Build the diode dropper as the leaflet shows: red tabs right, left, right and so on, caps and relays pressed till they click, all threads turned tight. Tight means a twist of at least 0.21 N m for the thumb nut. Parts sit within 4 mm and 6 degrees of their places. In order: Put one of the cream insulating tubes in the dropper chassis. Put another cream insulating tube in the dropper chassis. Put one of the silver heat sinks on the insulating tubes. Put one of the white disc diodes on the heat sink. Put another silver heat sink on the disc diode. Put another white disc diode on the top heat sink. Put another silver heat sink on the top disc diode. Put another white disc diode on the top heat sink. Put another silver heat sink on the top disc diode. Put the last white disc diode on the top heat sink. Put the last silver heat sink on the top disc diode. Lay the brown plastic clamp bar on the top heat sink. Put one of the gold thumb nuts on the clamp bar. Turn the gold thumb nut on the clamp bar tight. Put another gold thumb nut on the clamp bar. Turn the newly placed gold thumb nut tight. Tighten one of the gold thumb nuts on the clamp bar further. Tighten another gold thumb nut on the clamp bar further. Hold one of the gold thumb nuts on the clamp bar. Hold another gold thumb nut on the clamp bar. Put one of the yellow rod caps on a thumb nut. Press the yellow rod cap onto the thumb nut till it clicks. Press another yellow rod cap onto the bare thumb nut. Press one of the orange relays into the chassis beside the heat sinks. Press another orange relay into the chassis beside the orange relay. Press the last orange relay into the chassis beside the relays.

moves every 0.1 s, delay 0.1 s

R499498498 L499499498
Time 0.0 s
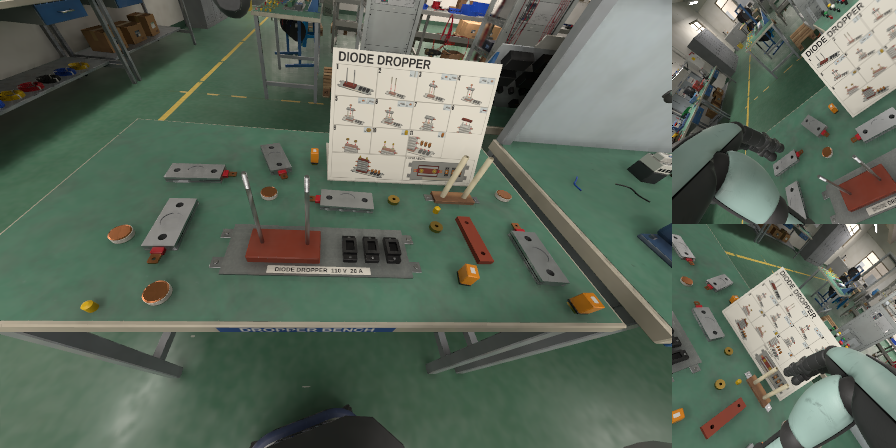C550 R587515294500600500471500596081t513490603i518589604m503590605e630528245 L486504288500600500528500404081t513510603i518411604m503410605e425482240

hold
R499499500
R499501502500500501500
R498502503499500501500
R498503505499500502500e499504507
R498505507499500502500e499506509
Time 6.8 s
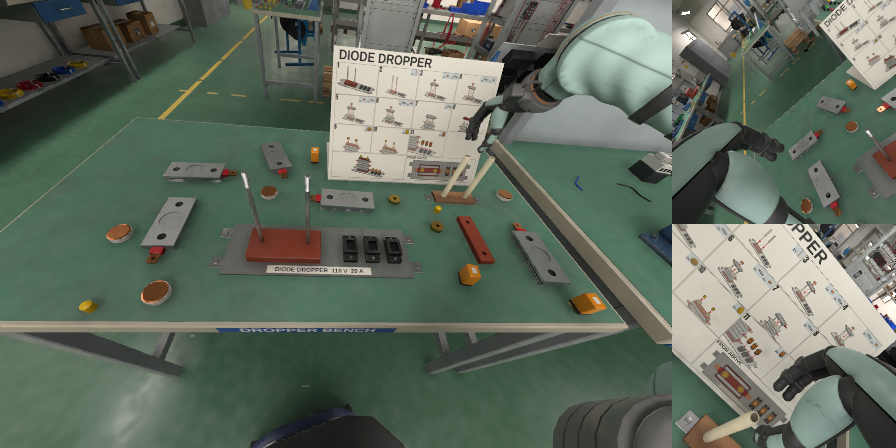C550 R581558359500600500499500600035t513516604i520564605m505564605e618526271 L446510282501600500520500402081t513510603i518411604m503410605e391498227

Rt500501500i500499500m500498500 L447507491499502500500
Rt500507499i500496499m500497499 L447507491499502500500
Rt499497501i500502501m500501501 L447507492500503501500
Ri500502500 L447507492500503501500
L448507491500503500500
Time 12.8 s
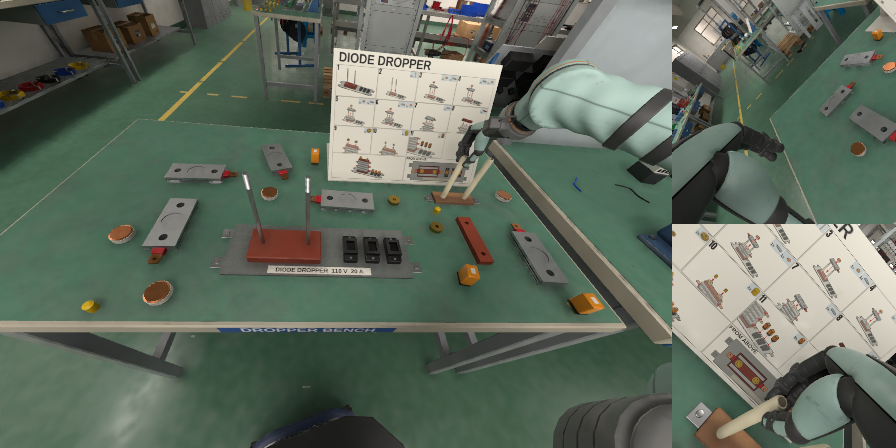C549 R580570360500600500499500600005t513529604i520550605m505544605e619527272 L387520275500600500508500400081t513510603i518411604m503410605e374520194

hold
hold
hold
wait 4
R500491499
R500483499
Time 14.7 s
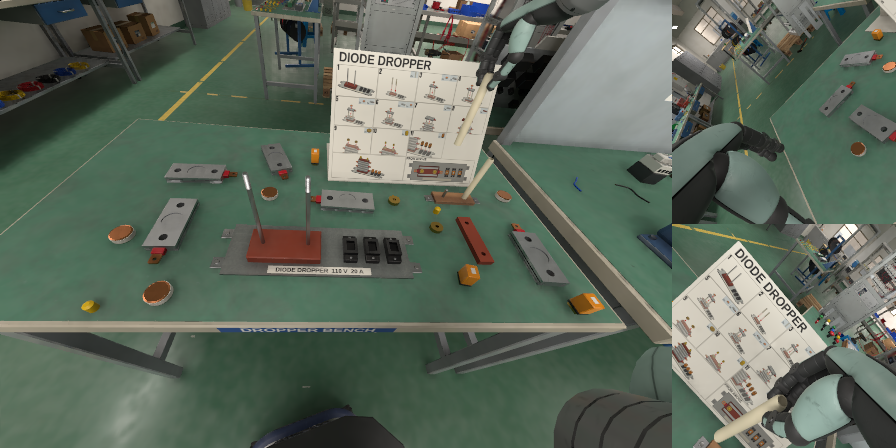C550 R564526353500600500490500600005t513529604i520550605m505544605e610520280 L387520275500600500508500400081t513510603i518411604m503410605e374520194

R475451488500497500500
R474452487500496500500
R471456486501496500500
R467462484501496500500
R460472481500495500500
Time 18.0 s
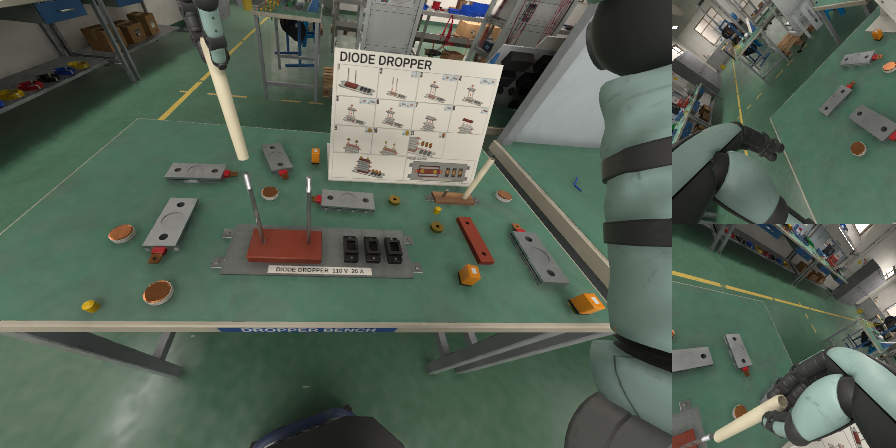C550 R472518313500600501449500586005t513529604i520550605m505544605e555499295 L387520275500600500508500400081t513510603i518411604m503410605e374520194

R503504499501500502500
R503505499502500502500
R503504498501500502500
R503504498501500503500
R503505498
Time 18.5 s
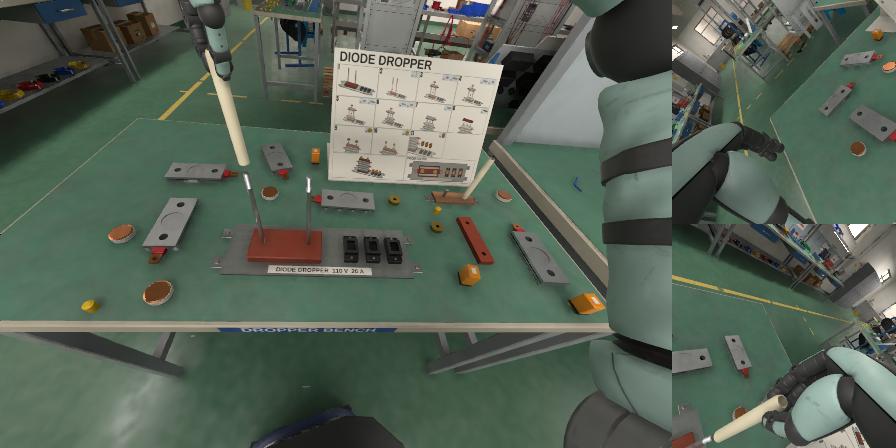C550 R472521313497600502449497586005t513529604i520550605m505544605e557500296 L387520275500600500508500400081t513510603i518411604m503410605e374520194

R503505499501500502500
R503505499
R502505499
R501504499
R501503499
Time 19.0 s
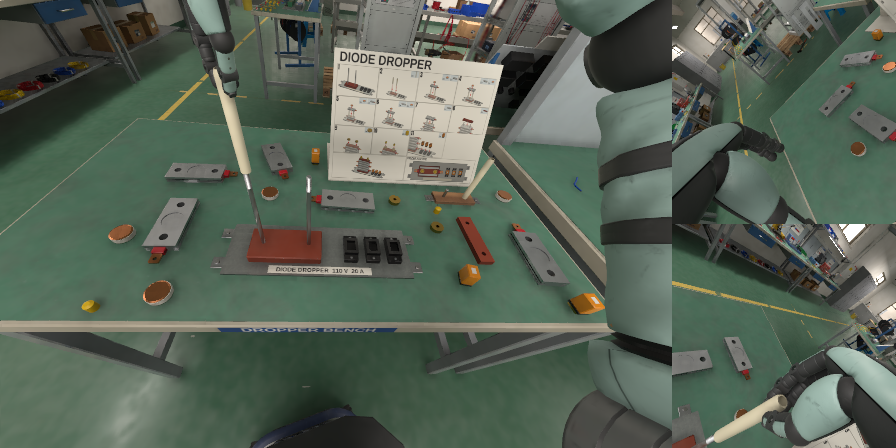C550 R473525313494600504449494586005t513529604i520550605m505544605e560503297 L387520275500600500508500400081t513510603i518411604m503410605e374520194

R502502499
R502501499
hold
hold
hold
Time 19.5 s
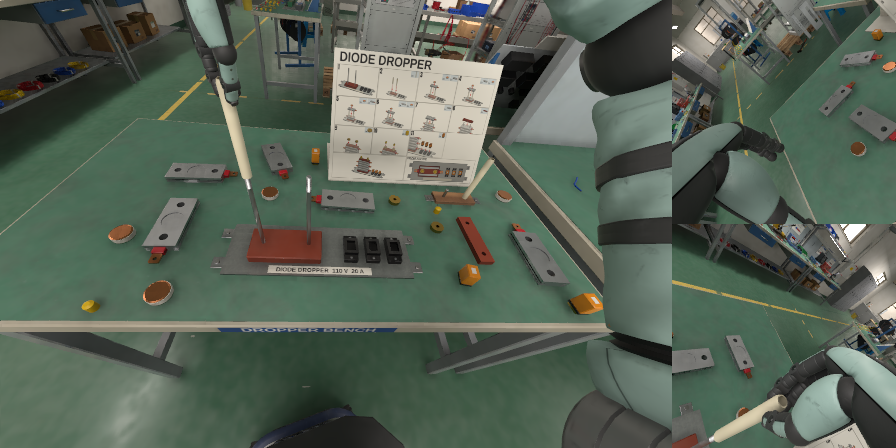C550 R473526313494600504449494586005t513529604i520550605m505544605e560503298 L387520275500600500508500400081t513510603i518411604m503410605e374520194

R501503499
R502509499
R502517499
R502524499e501515509
R502532499e501519511
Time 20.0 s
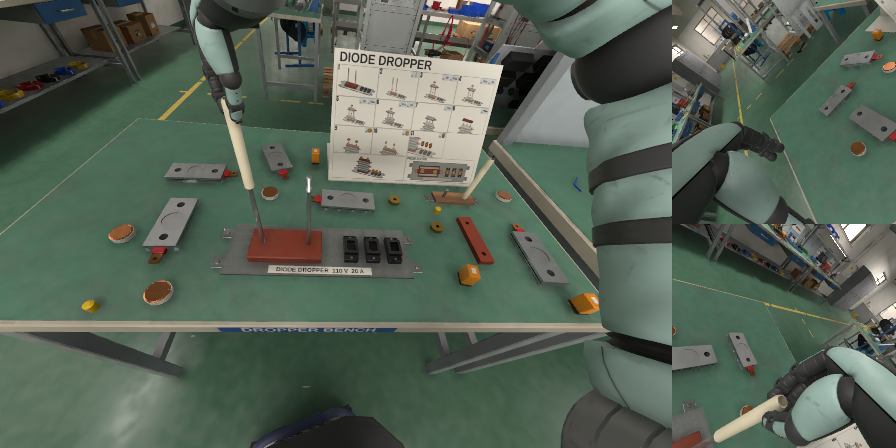C550 R473532313494600504449494586005t513529604i520550605m505544605e560505299 L387520275500600500508500400081t513510603i518411604m503410605e374520194

R501540500
R501543499
R502542499
R502536499
R501529499
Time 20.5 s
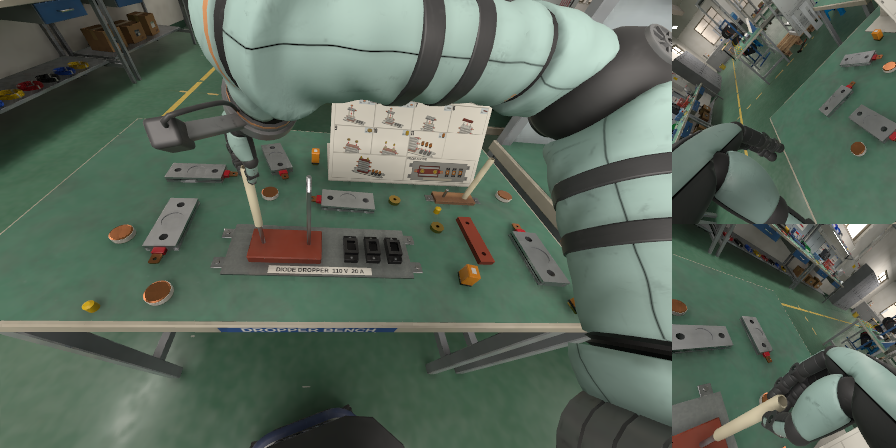C550 R473555313494600504449494586005t513530604i520550605m505544605e561516304 L387520275500600500508500400081t513510603i518411604m503410605e374520194

R501521499
R502515499
R502511499
R501508499
R501504499
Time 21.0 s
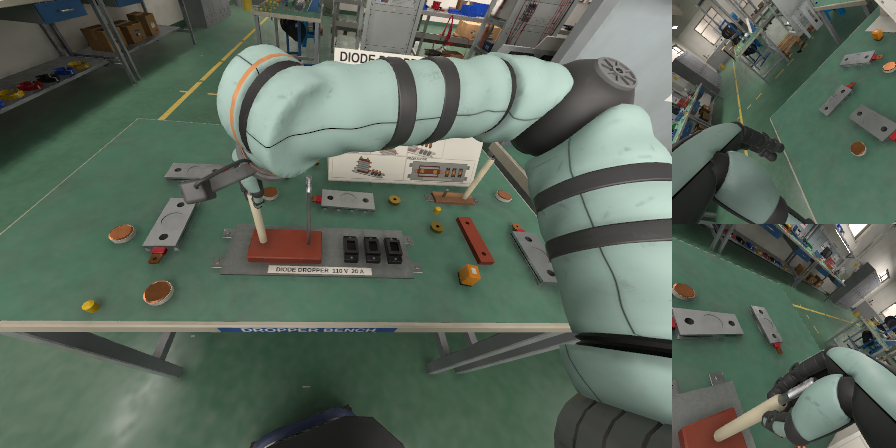C550 R473565313494600504449494586005t513530604i520550606m505544605e561522307 L387520275500600500508500400081t513510603i518411604m503410605e375520194

R502502499
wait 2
Rt500504499i499496499
Rt500501500i500499500
Rt500499500i500501500m500501500
Rt500499500i500501500m500502500
Rt500498500i500502500m500503500
Rt500497500i500502500m500503500
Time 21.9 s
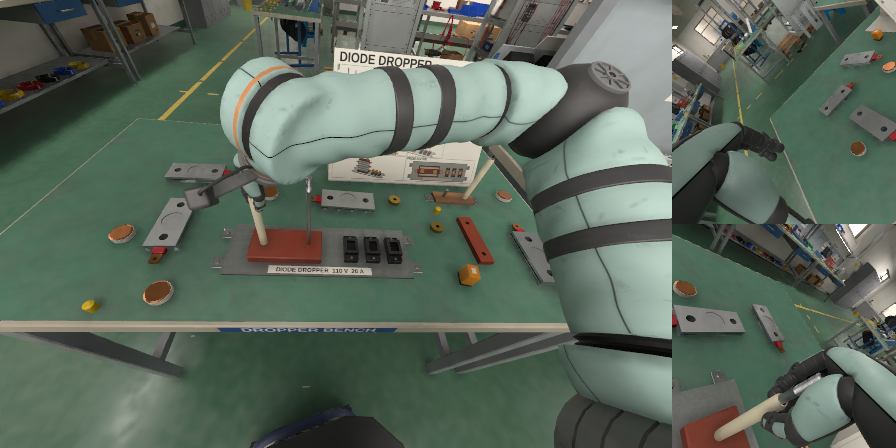C550 R473567312494600504449494586008t513528604i520552606m505545605e561523307 L387520275500600500508500400081t513510603i518411604m503410605e374520194

Rt500494500i500505499m500507500
Rt500489500i500509499m500514500
Ri500508500
Rt500494500
Rm500504500
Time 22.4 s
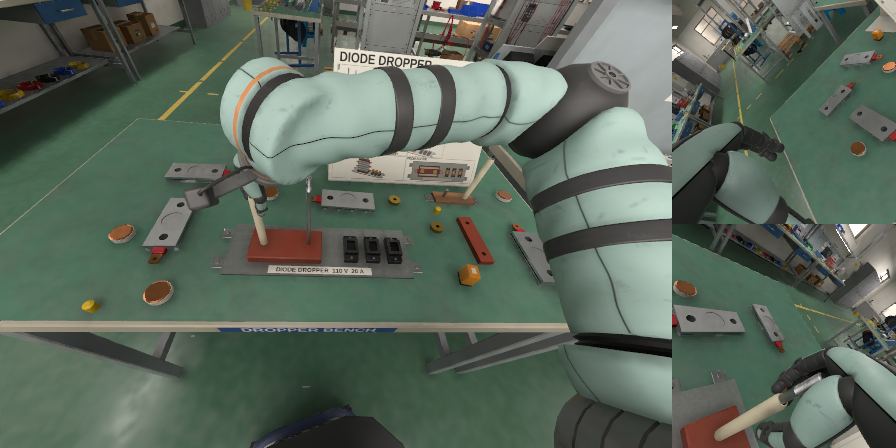C550 R473567312494600504449494586029t513518604i520561605m505559605e561523307 L387520275500600500508500400081t513510603i518411604m503410605e374520194

hold
hold
R501498499
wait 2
R501497499
R501491499
R501484500
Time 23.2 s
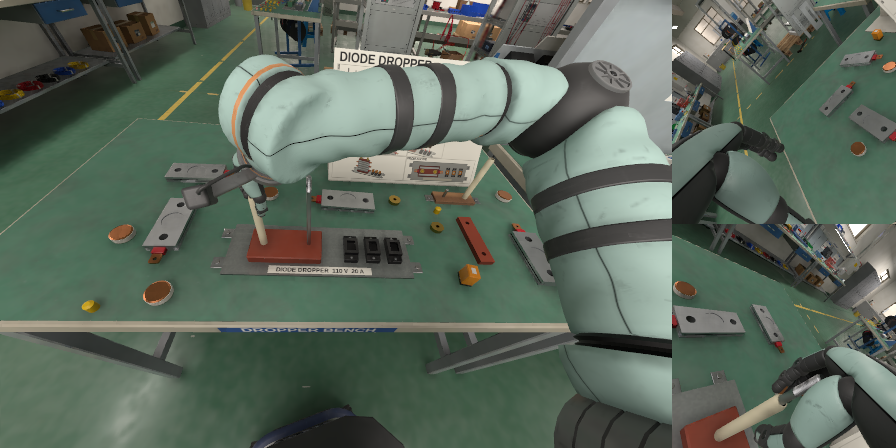C550 R473566312495600504449494586032t513517604i520561606m506562605e561522307 L387520275500600500508500400081t513510603i518411604m503410605e374520194

R503474500
R506466500
R517464505500502500500
R529467510500504500500
R540478515500505500500
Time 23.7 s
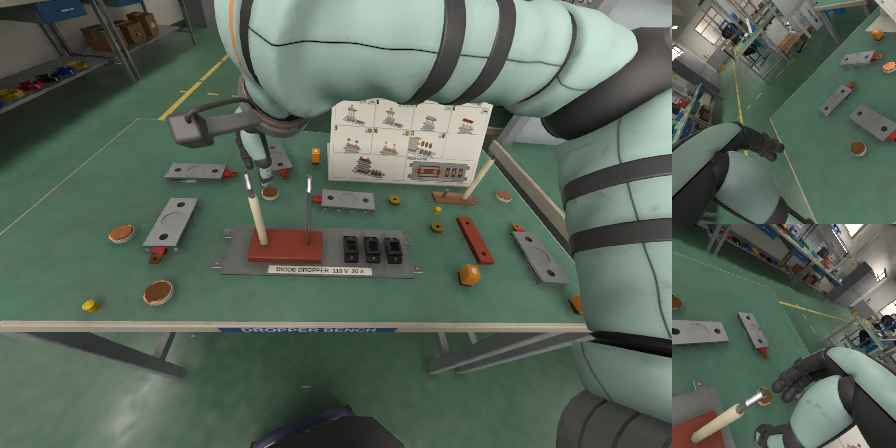C549 R478551314494600504451494587032t513517604i520562606m506562605e565515304 L387520275500600500508500400081t513510603i518411604m503410605e375520194

R547491518499505499500
R550498518499506499500
R551501518499506499500
R551502518499506499500
R550502518499506499500
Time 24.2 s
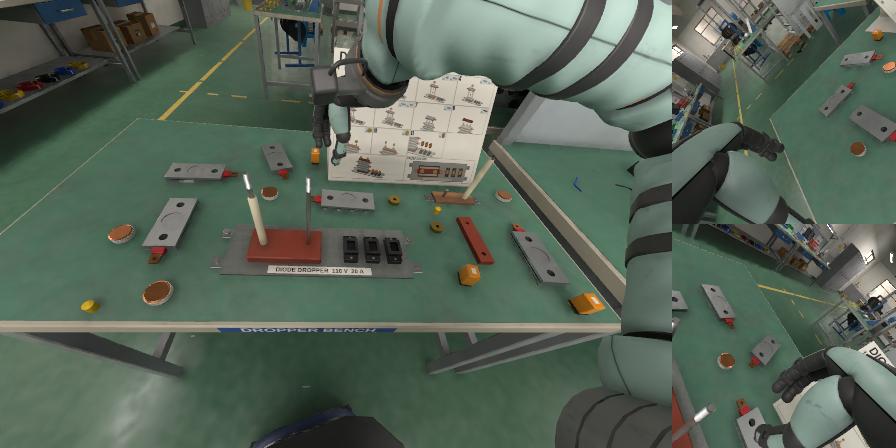C550 R504548324495600503460495591032t513517604i520562606m506562605e587516297 L387520275500600500508500400081t513510603i518411604m503410605e374520194

R550501519499507499500
R550501519500507499500
R549501518500506499500
R549501518499506499500
R550501518499506499500
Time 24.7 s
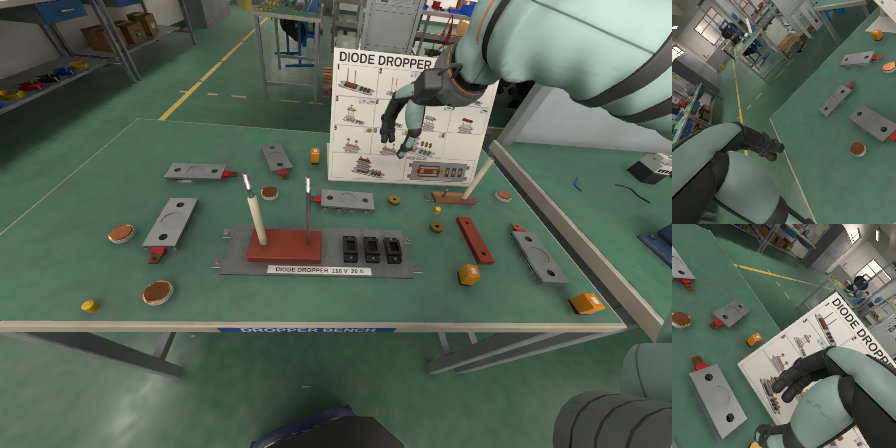C550 R531549335496600502471497596032t513517604i520562606m506562605e606521286 L387520275500600500508500400081t513510603i518411604m503410605e374520194

R549501518499506499500
R549501518500506498500
R549501518500506498500
R550501518500506499500
R550501518500507499500
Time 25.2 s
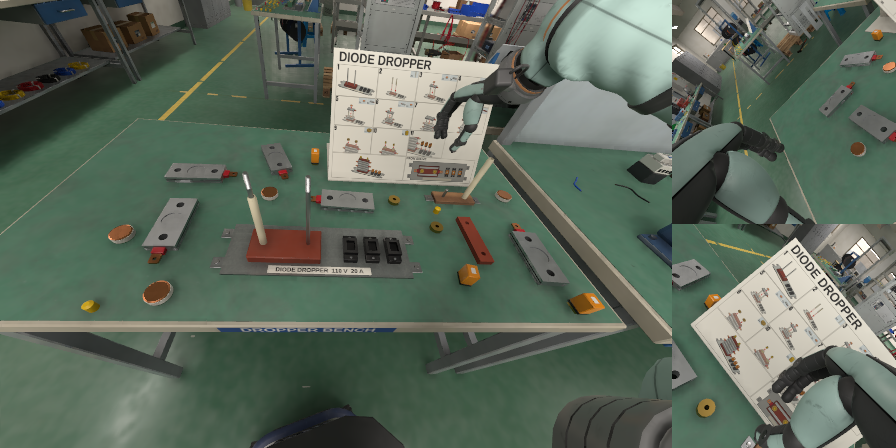C550 R558550345498600501482499598032t513517604i520562606m506562605e617524274 L387520275500600500508500400081t513510603i518411604m503410605e374520194

R549501518500507499500
R548501518500506499500
R547502517500506499500
R544503516500506499500
R537506513500505499500
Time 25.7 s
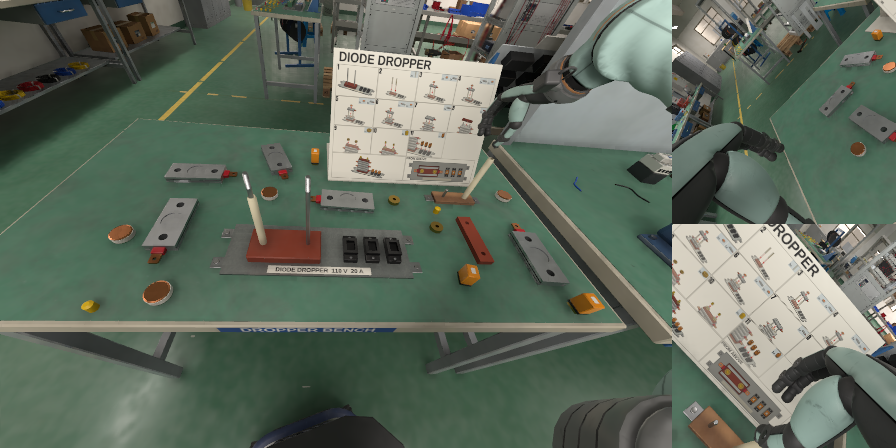C550 R585552355499600500493500600032t513517604i520562606m506562605e620525268 L387520275500600500508500400081t513510603i518411604m503410605e374520194

R529509510500503499500
R517512506500502499500
R506512502
R501507499
hold
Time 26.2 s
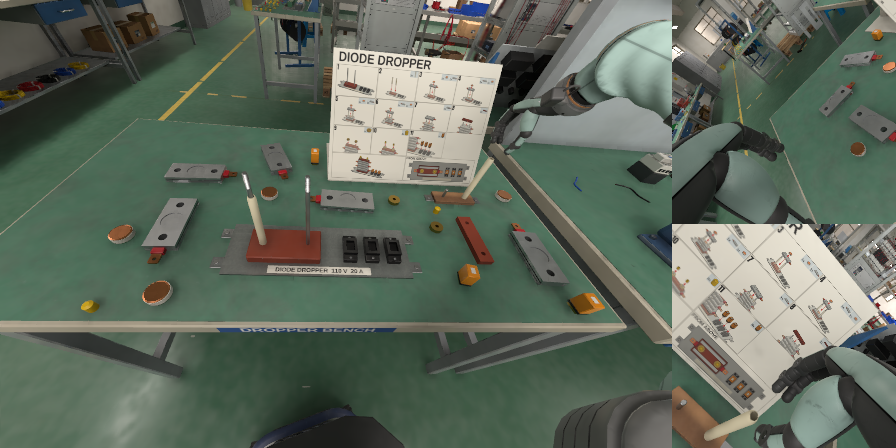C550 R596558359500600499498501600032t513517604i520562606m506562605e621526267 L387520275500600500508500400081t513510603i518411604m503410605e374520194

hold
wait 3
R498498499
hold
hold
hold
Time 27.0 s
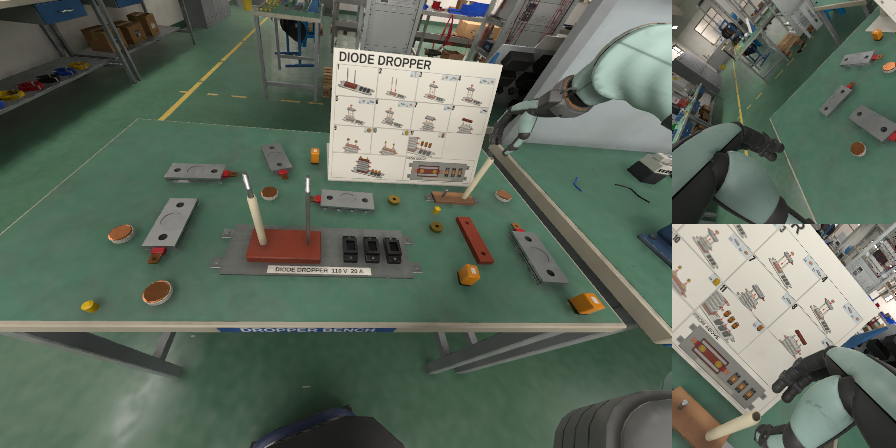C550 R595559359500600500498500600032t513517604i520562606m506562605e621526267 L387520275500600500508500400081t513510603i518411604m503410605e374520194

R500504499
R500509500
R501511500
R501511500501500500500
R500511499
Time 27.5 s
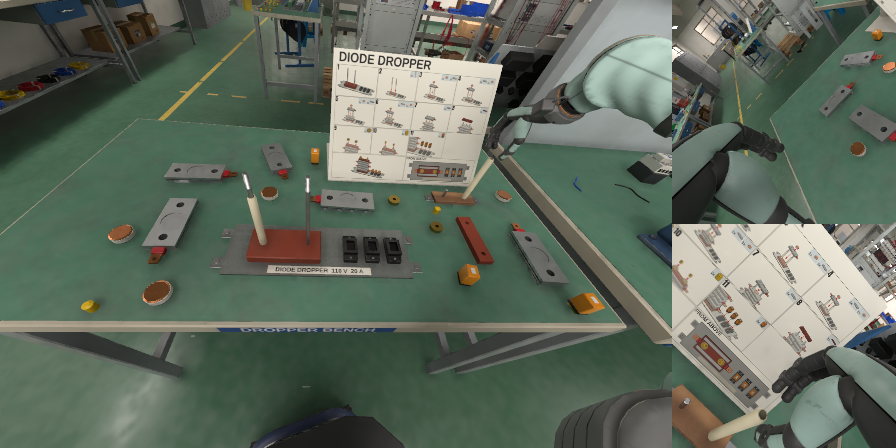C550 R595562360500600499498501600032t513517604i520562606m506562605e621526267 L387520275500600500508500400081t513510603i518411604m503410605e374520194

R499512499
R500510499
R500508499
R500505499
R500502499
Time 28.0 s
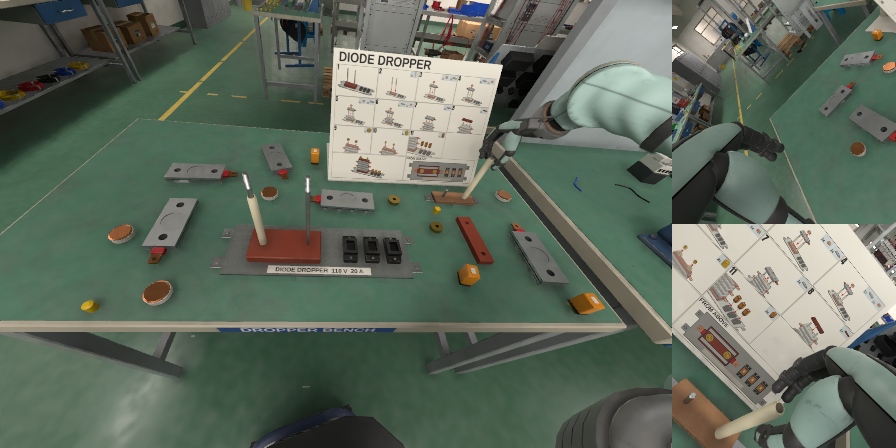C550 R595569360500600500498500600032t513517604i520562606m506562605e622527266 L387520275500600500508500400081t513510603i518411604m503410605e374520194

R500500499
hold
hold
Rt500502501i500496500m500498501
Rt500504501i500494500m500496501
Rt500504500m500496500
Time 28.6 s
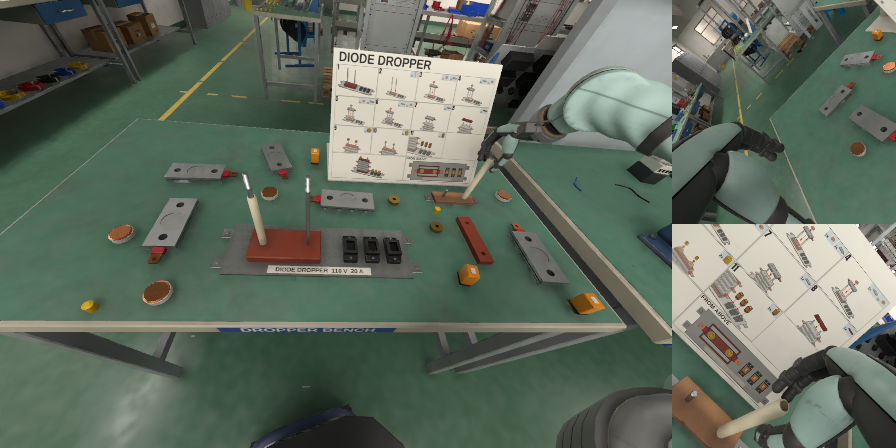C550 R595570360500600500498500600031t513517604i520561606m506561605e622527266 L387520275500600500508500400081t513510603i518411604m503410605e374520194

Rt500505500i500494500m500494500
Rt500505500i500494500m500494500
Ri500494500m500495500
Rt500504500i500494500m500494500
Rt500505500i500494500m500494500
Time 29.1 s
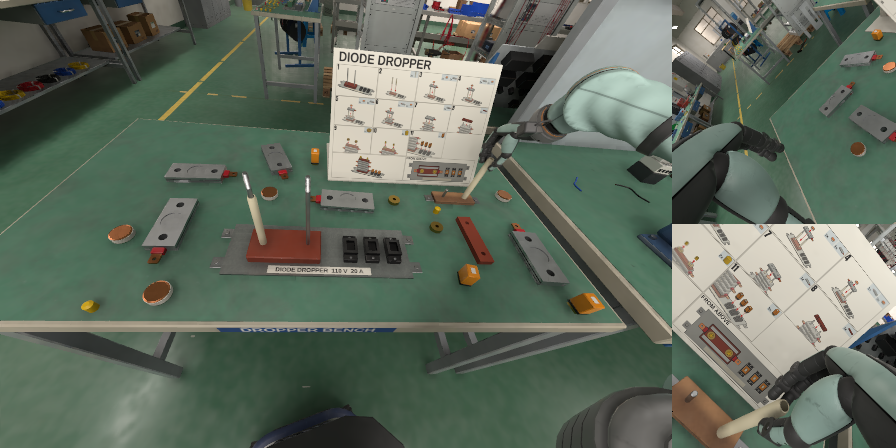C550 R595570360500600500498500600016t513524605i520552606m505553606e622527266 L387520275500600500508500400081t513510603i518411604m503410605e374520194

Rt500505500i500493500m500494500
Rt500505500i500493500m500494500
Rt500502499i499497499m500499499
Rt500507498i498496498m500498498
Rt501512496i498496498m499496497
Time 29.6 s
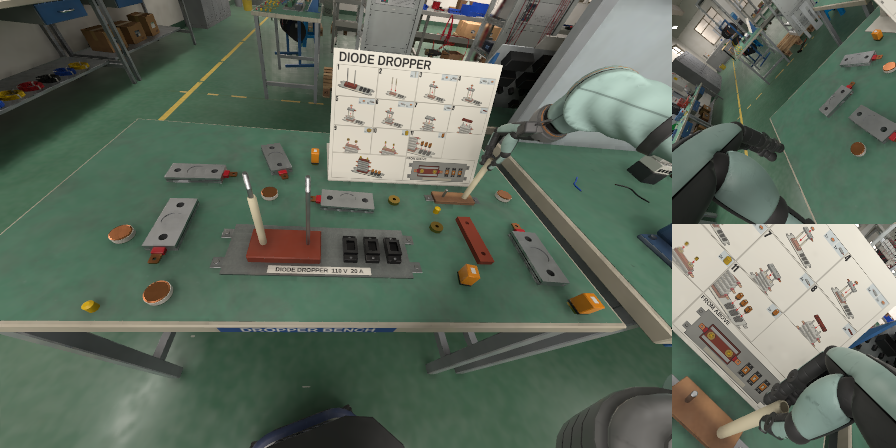C550 R595570360500600500498500600007t513526605i521545606m506547606e622527267 L387520275500600500508500400081t513510603i518411604m503410605e374520194

Rt501510497i500500499m499497498
Ri501502500m500496499
Rt501508498i501502500
Ri500502500
hold
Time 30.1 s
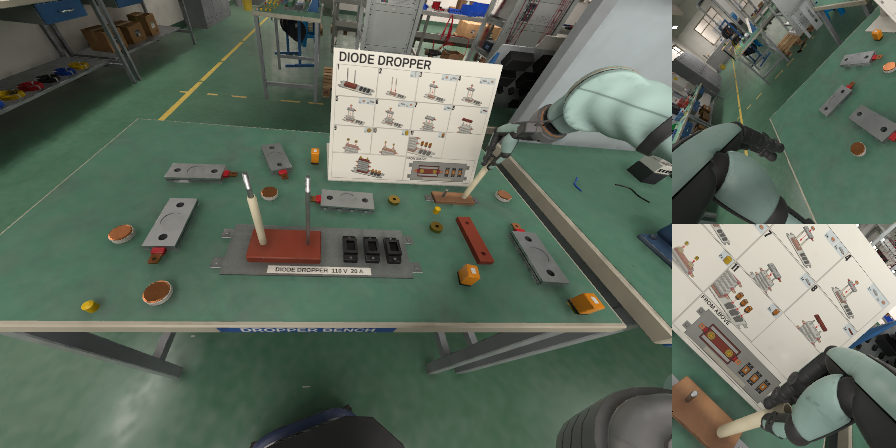C550 R595570360500600500498500600005t513528604i520542605m506548606e622527266 L387520275500600500508500400081t513510603i518411604m503410605e374520194

hold
Ri500501500
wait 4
Rm499497499
hold
hold
hold
R500492499
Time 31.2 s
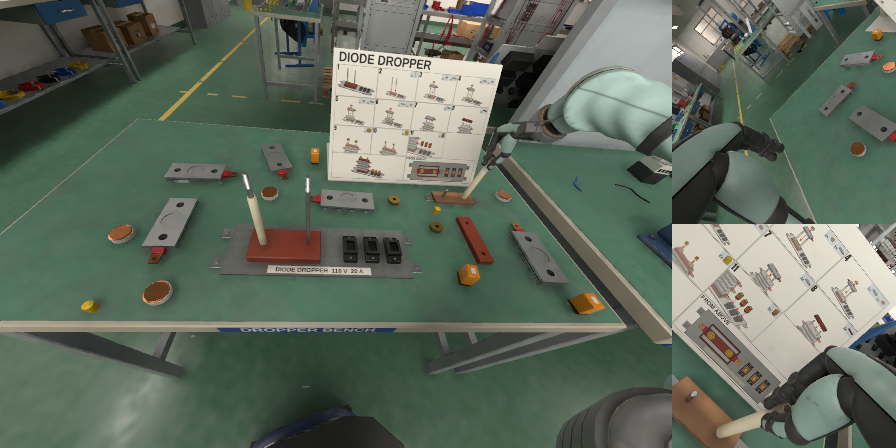C550 R595570360500600500498500600005t512528605i519542605m505548606e622527266 L387520275500600500508500400081t513510603i518411604m503410605e374520194

R500484499
R498474498
R496466496
R491459494
R485454492500499500500
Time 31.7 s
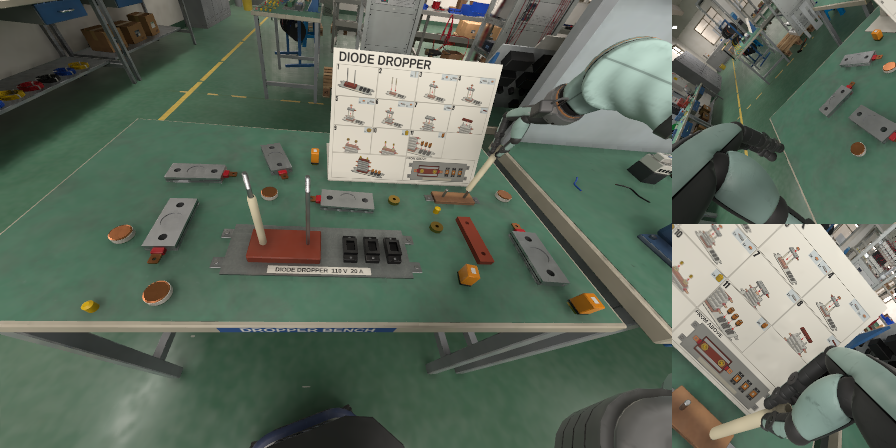C550 R594560359500600500498499600004t513528605i519542605m505549606e621526267 L387520275500600500508500400081t513510603i518411604m503410605e374520194

R479452490
R476452489500498500500
R475453488e487491516
R474453487499498500500
R474452487
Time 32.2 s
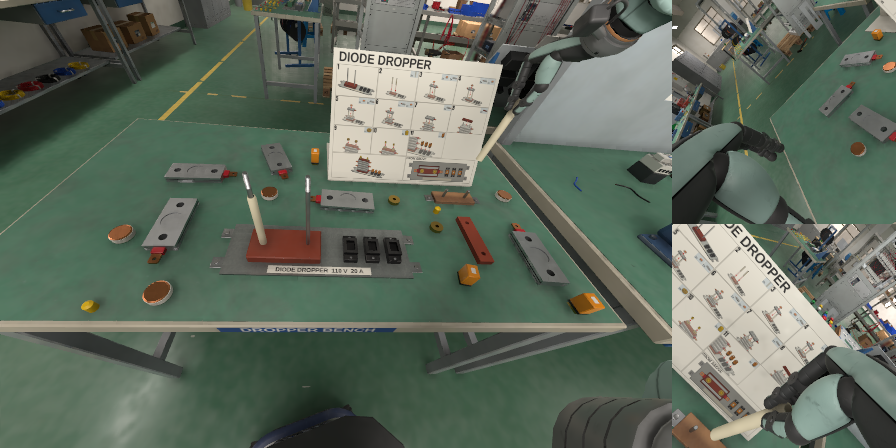C550 R583535355500600501495499600004t513528605i519542605m505549606e617523272 L387520275500600500508500400081t513510603i518411604m503410605e374520194

R474454487500498500500
R474455486500498499500
R472457485500498499500
R465463483500497500500
R460472481500497500500
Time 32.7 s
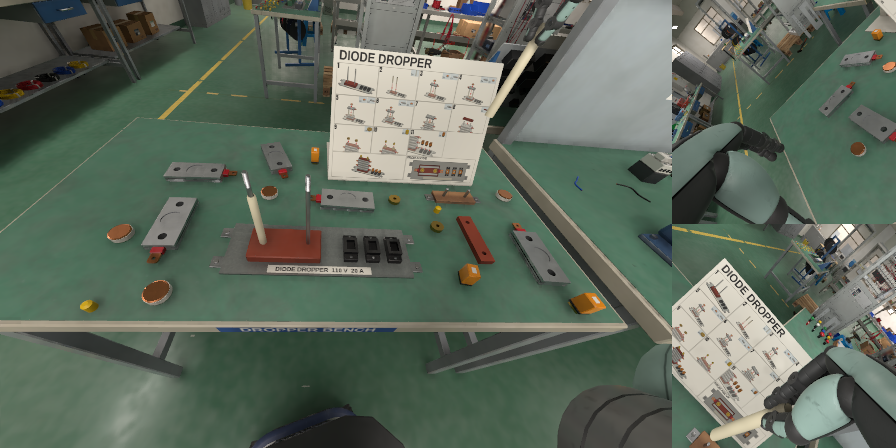C550 R568509347500600500492500600004t513528604i519542606m505549606e606514281 L387519274500600500508500400081t513510603i518411604m503410605e374520194

R456482478500497500500
R454491477500496500500
R453496476500496500500
R452499476500496501500
R452501476499496501500
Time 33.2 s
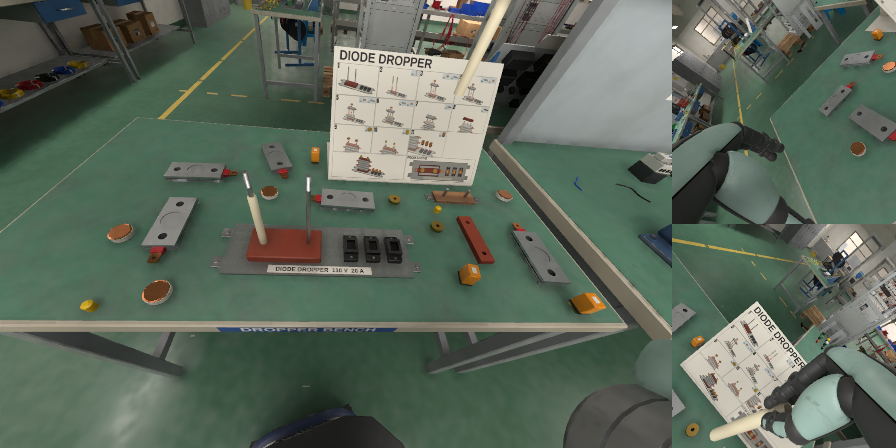C550 R544501336501600500485500599004t513529604i519542606m505549606e596506285 L387519274500600500508500400081t513510603i518411604m503410605e374520194

R453503477499496500500
R453506477500496500500
R454510477500497501500
R456512478500497501500
R459514479499496501500
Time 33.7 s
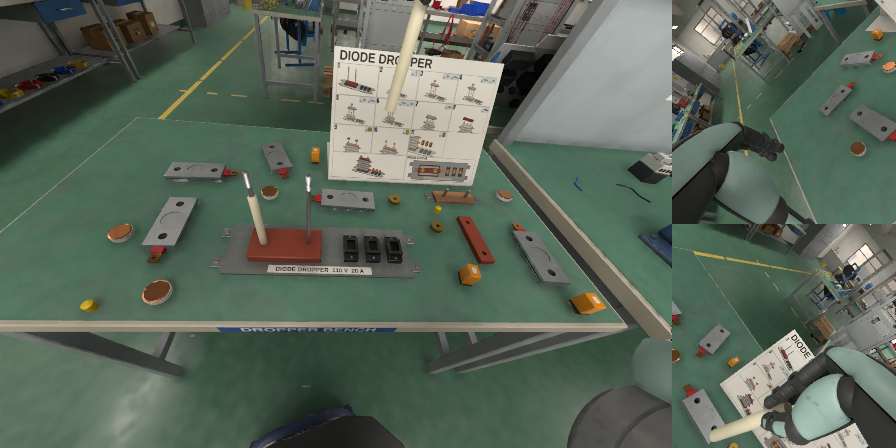C550 R517505324501600500478500598004t513529604i519543606m505549606e585499288 L387519274500600500508500400081t513510603i518411604m503410605e374520194

R463515481499497501500
R469514484500497501500
R475512487
R481512489500498501500
R489511493
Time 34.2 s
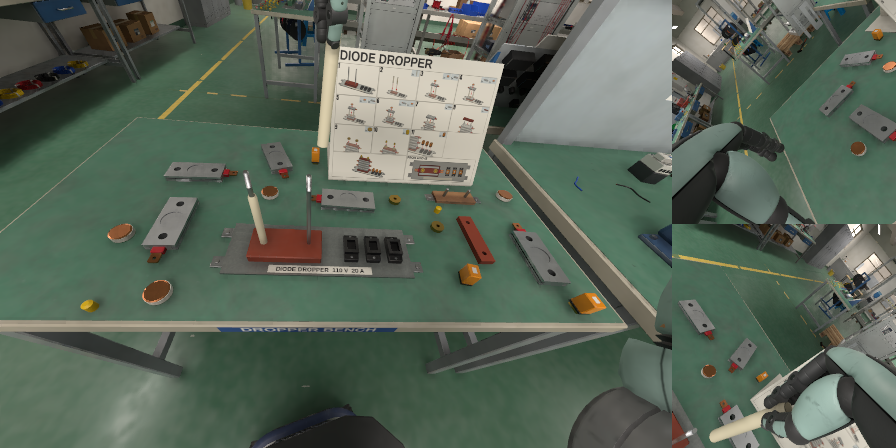C550 R497513315501600500473500596005t513529604i519543606m505549606e573497290 L387520274500600500508500400081t513510603i518411604m503410605e374520194

R496510496
R500505498
hold
hold
hold
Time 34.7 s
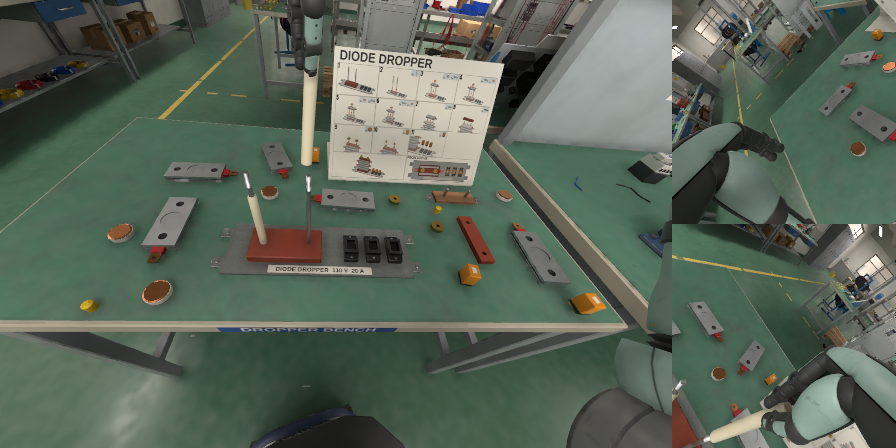C550 R494517313500600500472500596005t513529604i519543606m505549606e572497291 L387519274500600500508500400081t513510603i518411604m503410605e374520194

hold
hold
R503499500
hold
R502498499
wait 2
R501501498501500499500
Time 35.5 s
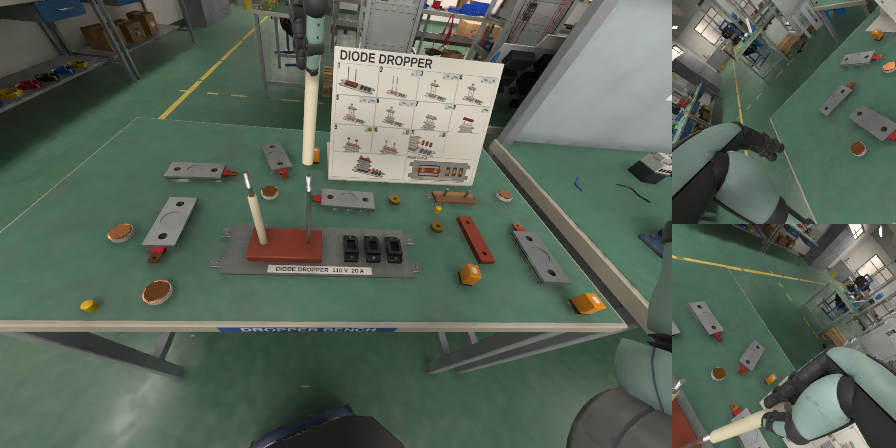C550 R494517313500600500472500596005t513529604i519543606m505549606e572498291 L387519274500600500508500400081t513510603i518411604m503410605e374520194

R501502498502500499500
R501503498503500499500e497504505
R501503498503500499500
R500503499503500499500
R500504498502500499500
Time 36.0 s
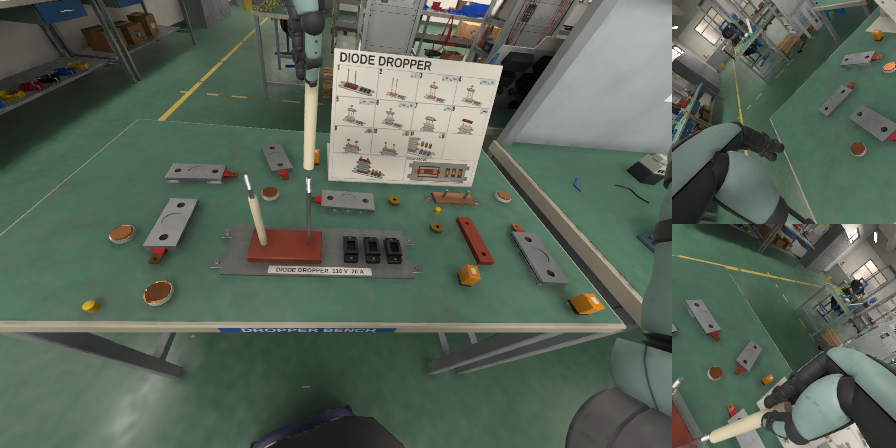C549 R494520313502600504472497596005t513529604i519543606m505549606e571499293 L387520275500600500508500400081t513510603i518411604m503410605e374521194

R500503498502500499500
R501503498503500499500
R501503498503500499500
R501503498502500499500
R501503499502500499500
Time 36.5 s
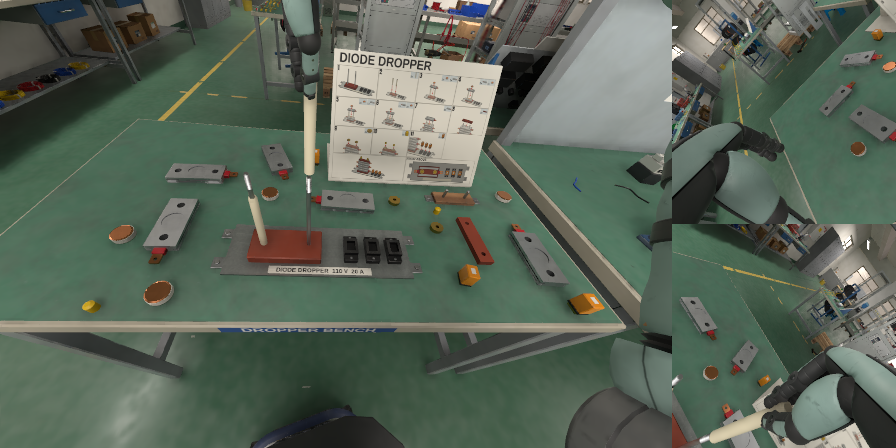C549 R493522313504600509472493596005t513529604i519543606m505549606e571499293 L387520275500600500508500400081t513510603i518411604m503410605e374521194

R501503499
R501504499
R501504499
R502503499
R502502499
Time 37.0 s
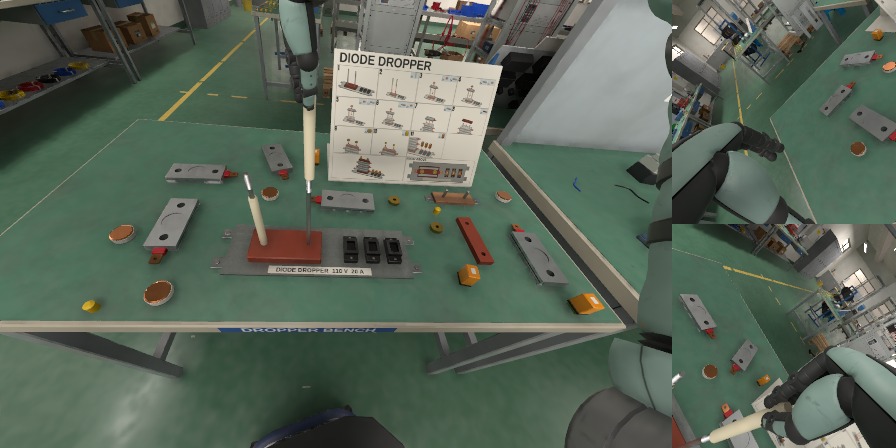C549 R493525312505599510472491596005t513529604i519543606m505549606e571500293 L387520275500600500508500400081t513510603i518411604m503410605e374521194

hold
hold
hold
R501504499
R501510499
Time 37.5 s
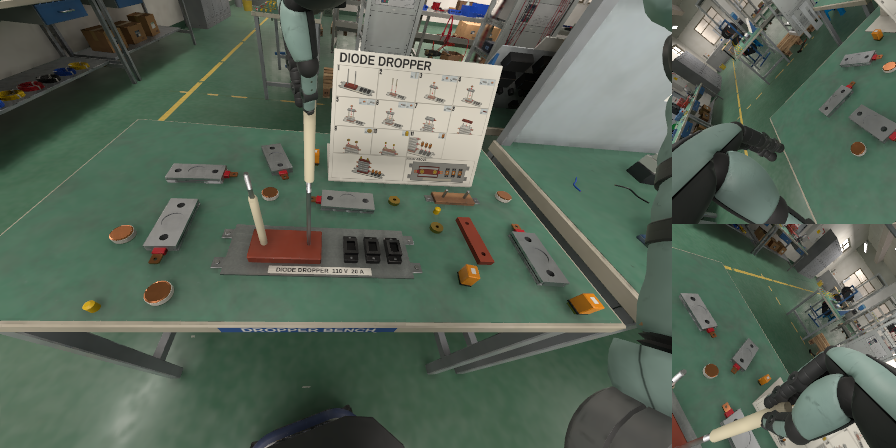C549 R493526312505599510472491596005t513529604i519543606m505549606e571500294 L387520275500600500508500400081t513510603i518411604m503410605e374521194

R502517499
R502524499
R502533499
R501539499
R501542499
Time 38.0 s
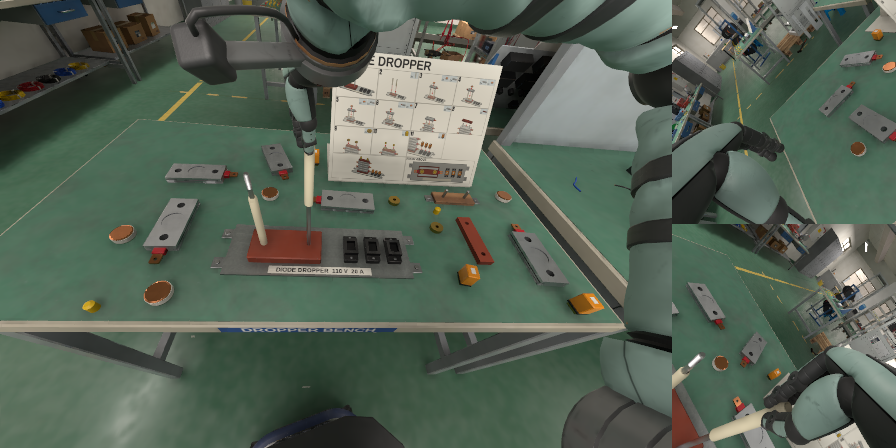C549 R493541312505599511472491596005t513529604i520543606m505549606e572504297 L387520275500600500508500400081t513510603i518411604m503410605e374521194

R502542499e498524514
R502536499
R501529499
R502521499
R502515499
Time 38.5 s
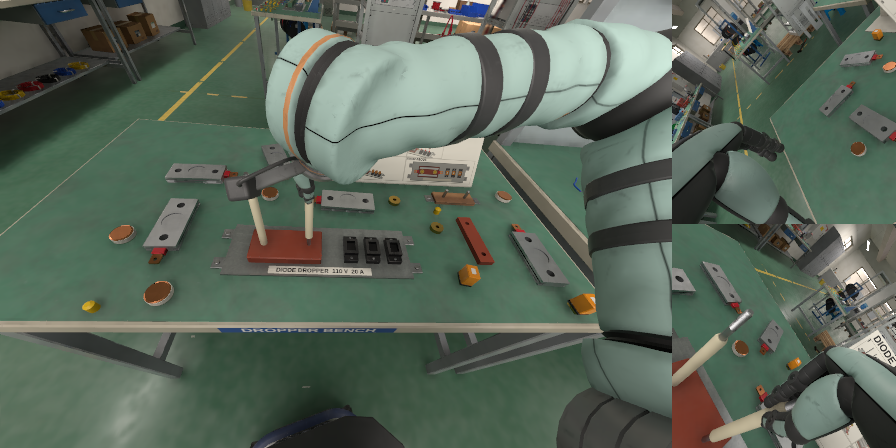C549 R493561312505599511472491596005t513529604i520543606m505549606e571514302 L387520275500600500508500400081t513510603i518411604m503410605e374520194

R501511499
R502508499
R502504499
R501502499
hold
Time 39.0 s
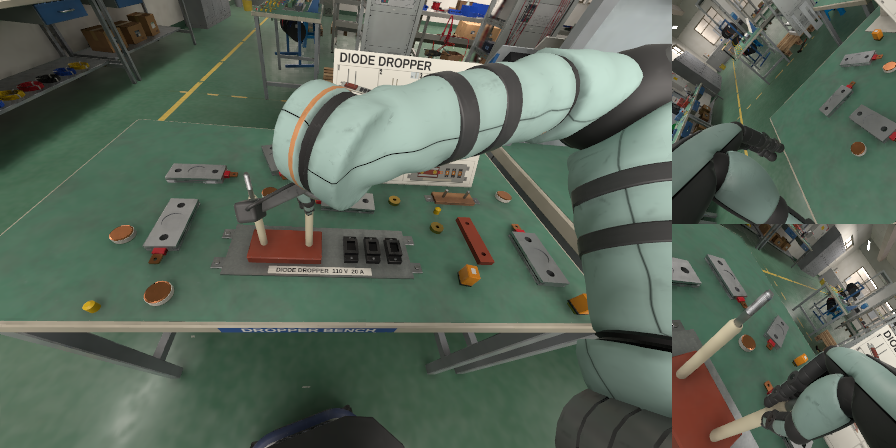C549 R493567312505599510472491596005t513529604i520544606m505549606e570517304 L387520275500600500508500400081t513510603i518411604m503410605e374521194

hold
hold
hold
R502499499 Li501500500m501500500
Li502500500
Lm502500500
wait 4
Rt500505499m500497499 L504502506t500498501i500505501m500503500
Rt500502500m500499500 L507508514t500496501i500506501m500505500
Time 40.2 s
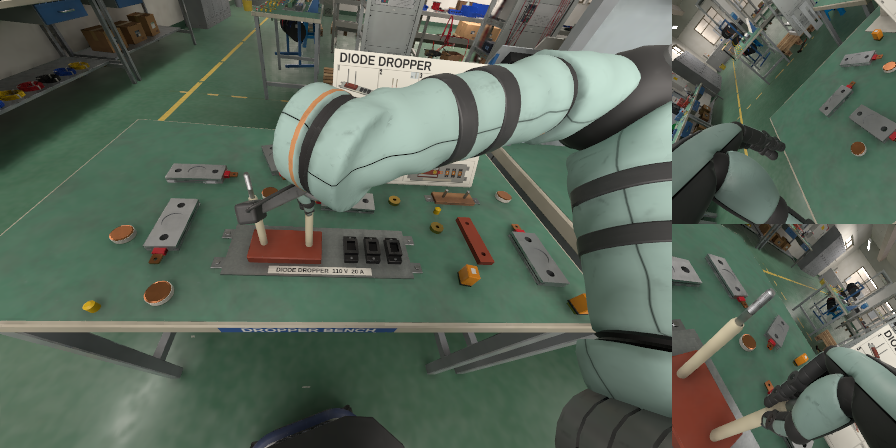C549 R493567312505599510472491596004t513530604i520544606m505549606e570518304 L387520275500600500508500400081t513510603i520411604m506411605e374521194

Rt500499500i500501500m500501500 L510513522t500495501m500505500
Rt500498500 L512517529t500496501m500501500
Rt500498500i500502501m500502500 L515521536t500487503i500506502m500505501
R502497499t500497499i500506501m500502499 L517524540t500498500i501500500m500502500
R502491499t500495500i500508500m500505499 L517525542t500494501i500504500m500505500
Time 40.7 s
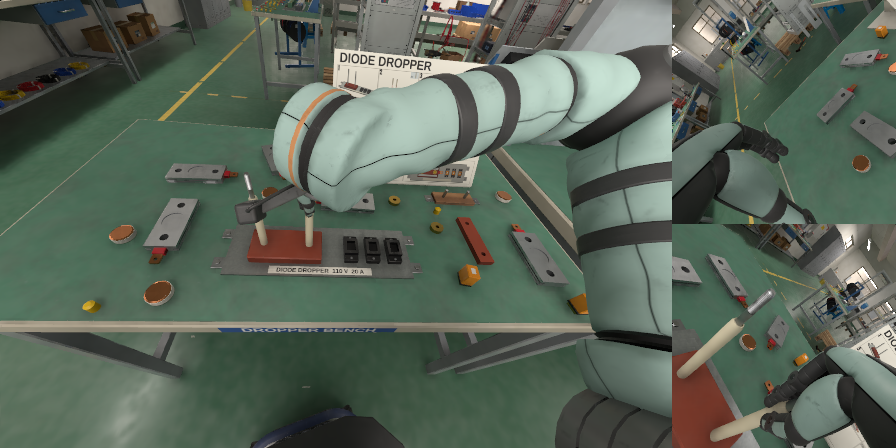C549 R493567312505599510472491596008t513527605i520545606m505552607e570518304 L393531291500600499508499400071t513501606i520419606m505417606e374521204

R501482499t500489500i500517499m500509499 L517525542501501500500t500505498i500497499m500499499
R502473499t500489500i499518498m500509499 L517526542m500499500
R505466500t500493500i500511499 L516526542
R513461502499499500500t500498500 L516526542
R523459504499498501500i501499500 L517526543
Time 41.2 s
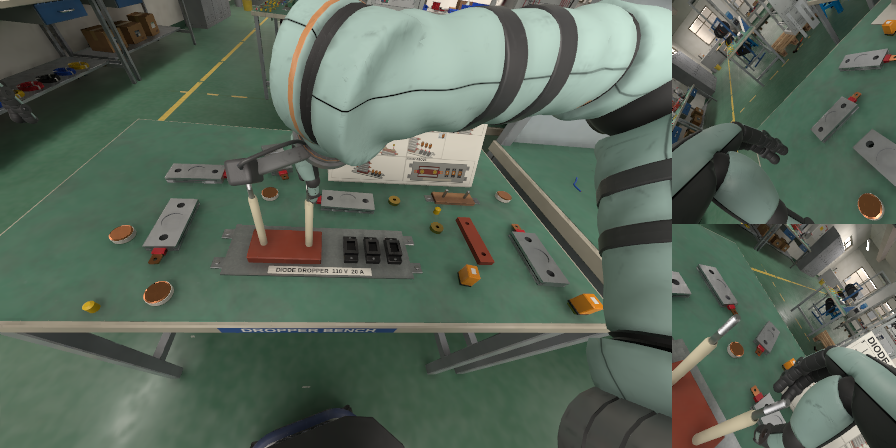C549 R495554313505599510472492596033t513516604i519563605m505561605e572512301 L401546315500600499507499400075t513504604i520417605m505417605e376525224

R534465507499497501500 L517526543
R542472509498496500500 L517526542
R546478510498496500500i500499500 L517526542
R547481510498496500500 L516526543
R547482509498496500500 L516526543
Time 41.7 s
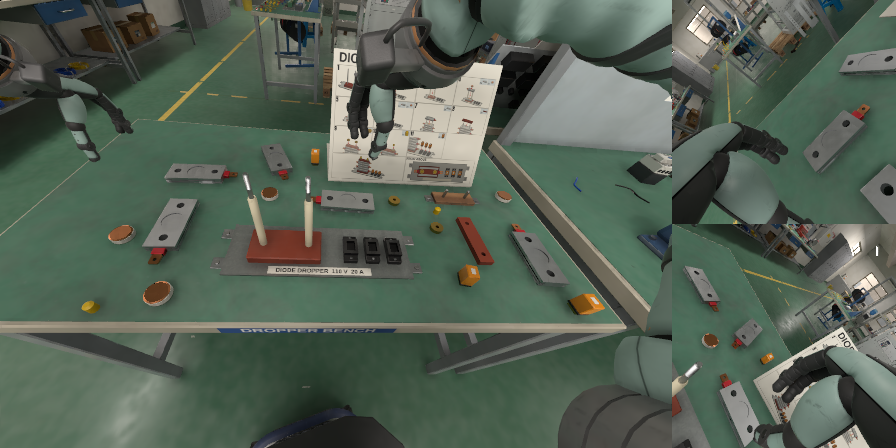C550 R515538317503600507465494594032t513517604i520562605m505562605e593512291 L410561339500600499507499400075t513505604i520417605m505417605e384532245

R547482509498497500500 L515526542
R546482510498497500500 L515526540
R546481510498496500500 L514526537
R546481510497496500500 L511525530
R546482509498496500500 L508523522
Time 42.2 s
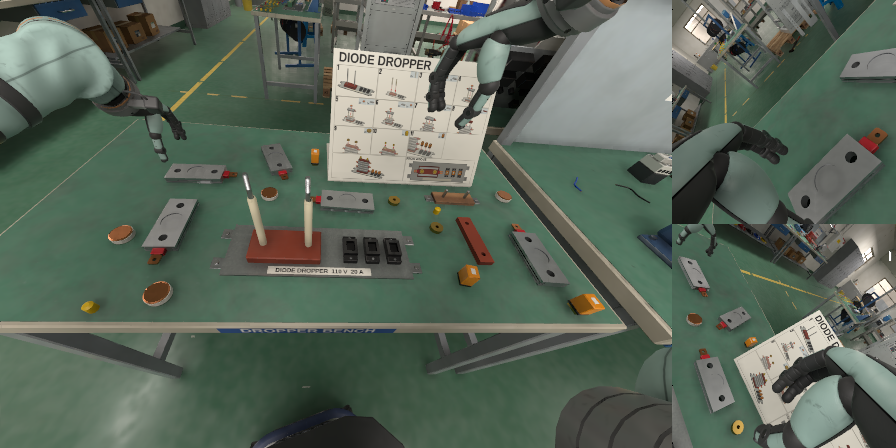C550 R541529323501600503458497591032t513517605i520562605m505562605e611518277 L418576361501600499507499400075t513505604i520417605m505417605e401541264

R544482508498496500500 L504519512
R540483508498497500500 L501514503
R532486506499498500500 L499508499501500500500
R522490504500498500500
R511494502
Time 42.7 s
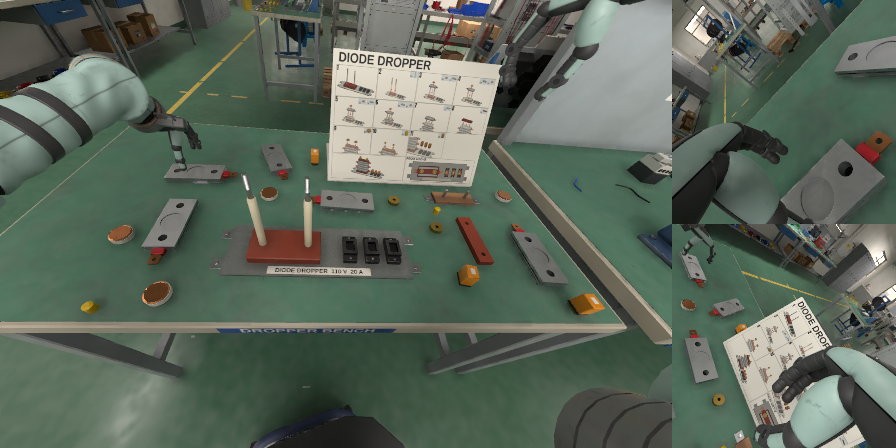C550 R562521327500600500453500588032t513517605i520562605m505562605e618520268 L419585366500600500507500400075t513505604i520417605m505417605e409546269

R503497500
hold
R499498498
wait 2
R498498498
R497498498 L499498497
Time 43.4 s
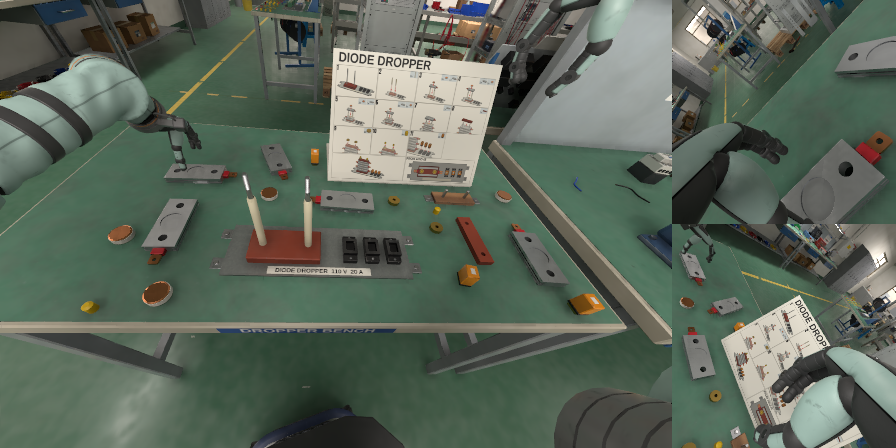C550 R564520328500600500452500588032t513517605i520562605m505562605e619520267 L419585366500600500507500400075t513505604i520417605m505417605e409546269

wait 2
R499498498
hold
L499499498
L499504498
L499510499
